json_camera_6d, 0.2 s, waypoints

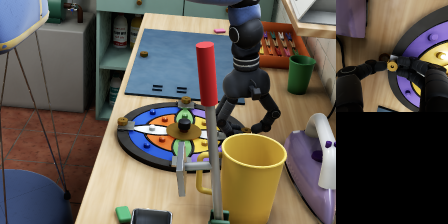R 193 53 1356, 7 89 45, -99 11 -6, 21, tips 0 -23 158, 15 21 160, -15 21 160. Base. Camera 1522, 7 -89 -46
{"arm": {"position": [0.193, 0.053, 1.356], "rotation": [0.107, 0.446, -0.889, -0.992, 0.110, -0.064], "gripper": 0.021, "thumb": [0.000, -0.023, 0.158], "index": [0.015, 0.021, 0.160], "middle": [-0.015, 0.021, 0.160]}, "base": [0.000, 0.000, 0.000]}

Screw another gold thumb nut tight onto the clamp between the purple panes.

{"arm": {"position": [0.192, 0.053, 1.357], "rotation": [0.519, 0.363, -0.774, -0.852, 0.289, -0.437], "gripper": 0.021, "thumb": [0.000, -0.022, 0.158], "index": [0.015, 0.021, 0.160], "middle": [-0.015, 0.021, 0.160]}, "base": [0.000, 0.000, 0.000]}
